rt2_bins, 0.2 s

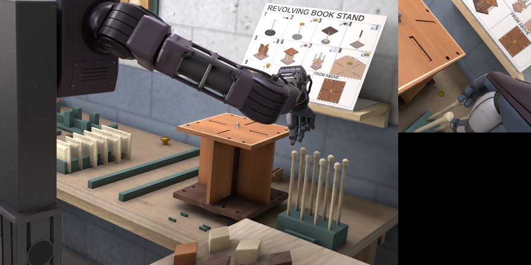R 580 -234 264, 2 -5 -100, 94 35 0, 26, tips 13 20 104, 20 59 105, 5 59 105, -9 34 56, -18 33 50. Base. Camera -661 -1161 696, 67 70 -27, 73 -68 6

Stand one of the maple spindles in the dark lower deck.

0 128 125 126 133 131 123 173 128 128 128 128 128 128 128 128 128 128 128 128 128 128 128 128 128 128
